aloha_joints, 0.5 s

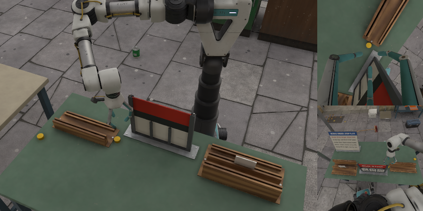R joints 69 91 -86 108 -94 81 39, 324 -460 166, -13 -2 -99, -93 35 12, 56, tips 0 -34 200, 30 17 200, -30 17 200. Torso joints 425. Base. Camera 1214 -247 1223, -68 -2 -73, -3 100 0
[1.203, 1.583, -1.499, 1.888, -1.645, 1.413, 0.673, 0.32, 0.000, -0.034, 0.200, 0.030, 0.017, 0.200, -0.030, 0.017, 0.200, 0.425, 0.000, 0.000, 0.000]

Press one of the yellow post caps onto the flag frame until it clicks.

[1.156, 1.486, -1.745, 1.723, -1.704, 1.127, 0.637, 0.32, 0.000, -0.034, 0.200, 0.031, 0.018, 0.200, -0.030, 0.017, 0.200, 0.424, 0.000, 0.000, 0.000]
